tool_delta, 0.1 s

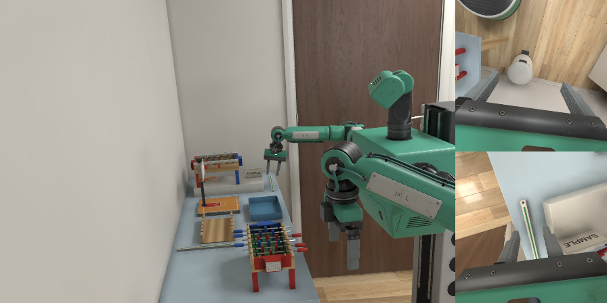R 171 701 1928, -18 98 1, -98 -18 6, 40. L 214 478 779, 0 100 0, 7 0 -100, 110. Base. Camera 1550, -3 28 96, 100 9 0

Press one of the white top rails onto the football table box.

R491496528500500498500 L500500500 B500500500
